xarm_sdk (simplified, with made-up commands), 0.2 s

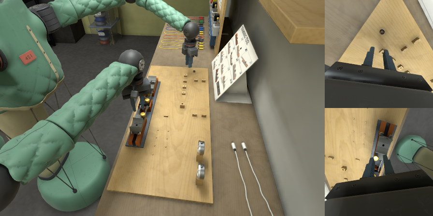R 657 -140 160, 0 1 -100, -88 -47 -1, 25. L 841 372 79, -1 0 -100, 51 -86 0, 26. Base. Camera 866 -743 720, -13 73 -67, 99 15 -3
right.set_servo_cartesian([657.2, -139.9, 160.2, -179.6, 0.2, -62.1])
right.set_gripper_position(190)
left.set_servo_cartesian([841.4, 372.0, 78.8, 180.0, 0.5, 30.6])
left.set_gripper_position(203)
base.move(0.0, 0.0, 0.0)

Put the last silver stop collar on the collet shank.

right.set_servo_cartesian([664.1, -210.2, 161.7, -179.8, -0.1, -70.7])
left.set_servo_cartesian([873.6, 389.9, 54.4, 179.9, 0.0, 30.6])
base.move(-0.1, 0.1, 0.0)
